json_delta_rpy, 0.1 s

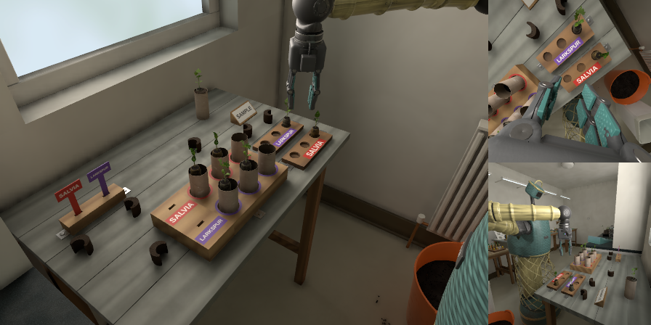R 634 -271 1032, 0 1 -100, -81 -58 0, 40. Camera 258 434 1451, 49 -61 -62, -78 -62 0

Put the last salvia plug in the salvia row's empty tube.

{"arm": {"position": {"x": -0.2, "y": -16.7, "z": -5.2}, "rotation": {"roll": 0.2, "pitch": -0.1, "yaw": -4.1}}}
